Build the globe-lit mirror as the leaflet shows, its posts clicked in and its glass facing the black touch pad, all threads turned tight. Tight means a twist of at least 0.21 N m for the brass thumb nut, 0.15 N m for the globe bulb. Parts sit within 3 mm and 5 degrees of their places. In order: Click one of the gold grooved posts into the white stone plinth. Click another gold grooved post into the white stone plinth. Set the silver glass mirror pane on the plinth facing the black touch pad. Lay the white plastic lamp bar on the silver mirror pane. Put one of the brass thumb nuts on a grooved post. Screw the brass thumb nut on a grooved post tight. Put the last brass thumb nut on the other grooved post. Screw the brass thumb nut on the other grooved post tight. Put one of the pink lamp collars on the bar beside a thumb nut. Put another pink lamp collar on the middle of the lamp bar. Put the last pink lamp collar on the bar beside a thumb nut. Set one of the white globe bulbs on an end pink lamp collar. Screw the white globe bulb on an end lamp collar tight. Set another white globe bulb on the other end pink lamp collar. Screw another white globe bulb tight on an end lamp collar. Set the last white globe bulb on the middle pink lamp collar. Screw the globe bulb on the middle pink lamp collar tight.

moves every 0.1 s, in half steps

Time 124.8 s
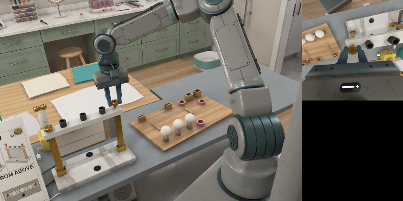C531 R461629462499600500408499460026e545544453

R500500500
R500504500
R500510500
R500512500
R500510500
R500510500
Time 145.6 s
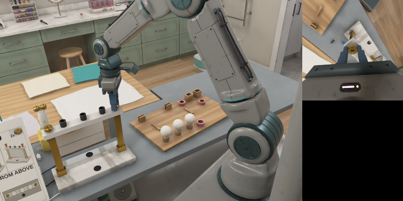C531 R460632462498600500485500401026e523530417

hold
R502504501498504499500
hold
hold
R500500500500500500500
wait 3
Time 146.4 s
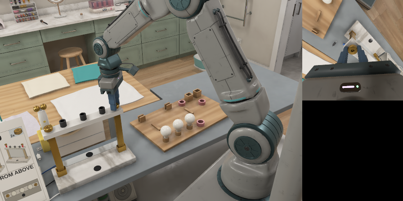C531 R460632462498600500480500402026e522530416

R502502501500452500510
R504502502501404498500
R504502502500384500500
R501500498500384500500
R501500498500384500500
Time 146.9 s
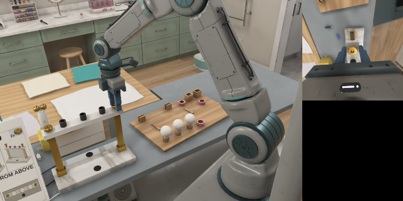C531 R461633462499600500563501422036e524530419

R500500500498384499500
R500500500498384499500
R500500500500386500500e516504526
R500498500500386500500
R500498500500384500500
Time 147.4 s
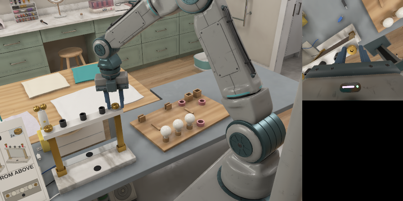C531 R461632462499600500600501507036e528531425

R499500502500384500500
R500500500500384500500
R500500500498384499500
R500500500498386499500
R500500500500386500500e519510529
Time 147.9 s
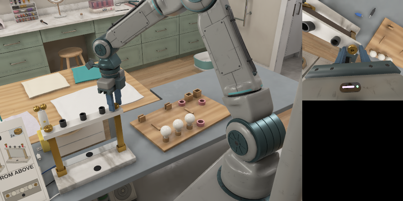C531 R461632462499600500531500595036e532532431

R500498500500384500500
R500498500500384500500
R500500500500386500500
R500500500500386500500
R500500500500400500486
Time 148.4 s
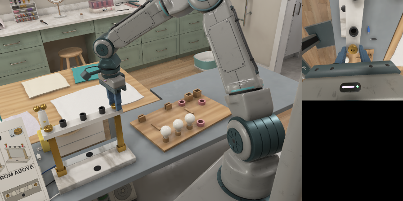C531 R461632462499600501433499574036e537535439

R500500500500480500500
R501500498500566500500e491494487
R501502498500608500500
R500502500500616500500
R500504500500616500500
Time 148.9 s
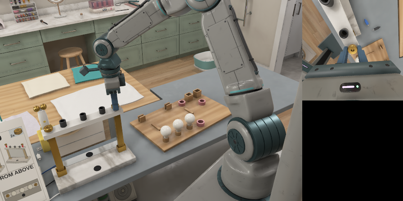C531 R461632462499600500493499600027e535534435

R502506501500616500500
R502506501500616500500
R502506501500616500500
R502506501501616498500
R502506501501610498500e486498484
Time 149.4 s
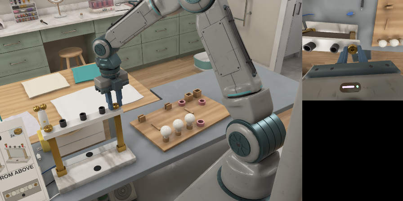C531 R461632462499600500584500554027e530531428

R502506501500584500500
R501506503500556500500
R502506501500542500500
R502506501500538500500
R502506501500536500500
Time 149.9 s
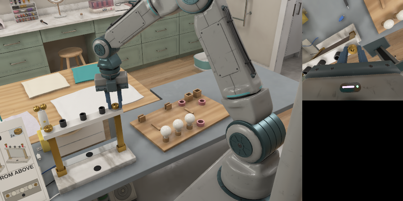C531 R460632462499600500600501508027e528531425

R504506502498542499500
R504506502499570497500
R504506502501594498500
R504506502501580498500
R504506502500554500500
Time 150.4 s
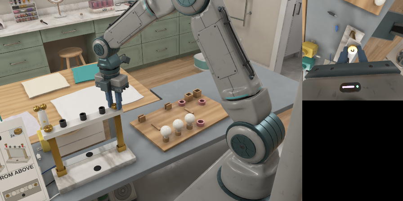C531 R460632462499600500585501448027e526530422

R504506502500542500500
R504506502501540498500
R504506502499538497500
R504506502498542499500
R504506502500570500500
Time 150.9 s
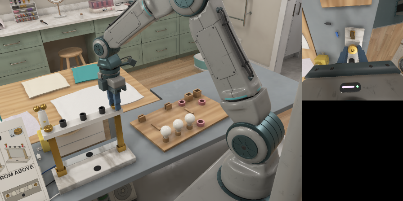C531 R460632462498600500557501418027e525530420

R504506502501598498500
R504506502501612498500e488500488
R504504502501608498500
R504504500500568500500
R504504500500524500500
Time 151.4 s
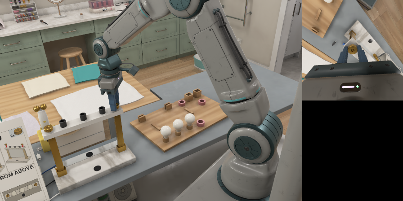C531 R460632462498600501481500402027e522530416

R504504502498504499500
hold
hold
R500500500500500500500
hold
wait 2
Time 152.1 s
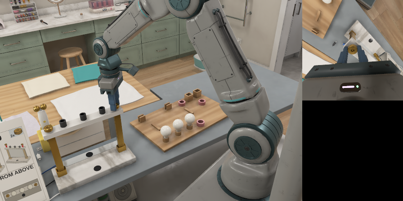C531 R460633462498600500480500402027e522530416

R502502501501454498510
R504504500501408498509
R504502502500390500500
R502500501498390499500
R500498500498390499500
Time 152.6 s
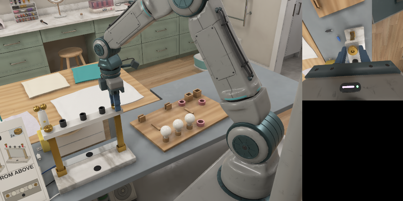C531 R461633462499600500551500414036e524530419

R500500500500390500500
R500498500500390500500
R501498498500390500500e517502524
R500500500498390499500
R502500501498392499500
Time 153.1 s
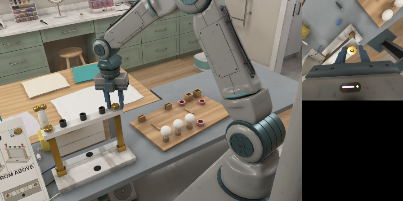C531 R461633462500600500600500498036e528531425

R500500500500392500500
R498498499500390500500
R500498500498390499500
R499500502498398499488
R500506500500436500500
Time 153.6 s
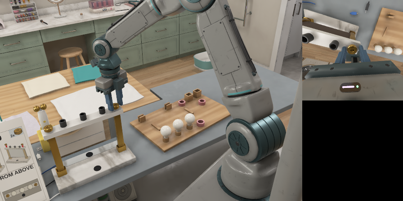C531 R461632463500600500556500583034e531532430

R501512498500476500500
R502520501
R502524501
R502520501
hold
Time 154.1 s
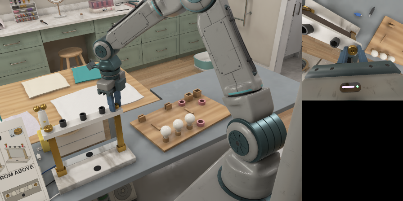C531 R461634462499600500546500589027e531532431

hold
R499516502
R499514502500508500500
R499514502500538500500
R499514502501570498500
R499514502501586498500e487500489
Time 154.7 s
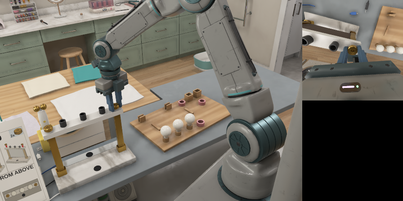C531 R461634462499600500572501570027e530532429

R499514502500590500500
R498514504500590500500
R499514502501592498500
R500514500500592500500
R499514502500590500500
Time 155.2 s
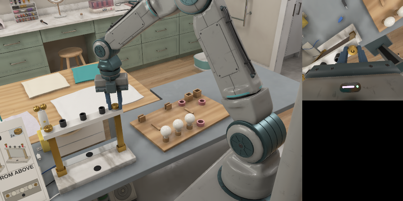C531 R460634462499600500600501497027e527531425

R501514503500590500500
R500514500500592500500
R500514500500590500500
R500514500500590500500
R500514500500590500500
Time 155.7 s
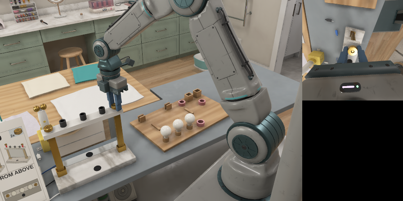C531 R460634462499600500568501427027e524530421

R500514500500590500500
R500514500500590500500e488502492
R498512499500586500500
R497506501500556500500
R497500501
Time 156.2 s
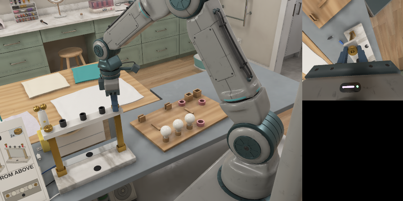C531 R461634462499600500512500401027e522530417

R499494502500506500500
R500490500500498500506
R500490500500470500500
R500494500500436500500
R500502500500408500500
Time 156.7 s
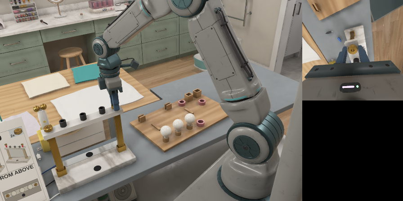C531 R460632462499600500542501409033e523530418

R500502500500398500500
R502500501500432500500
R500500500500474500488
hold
hold
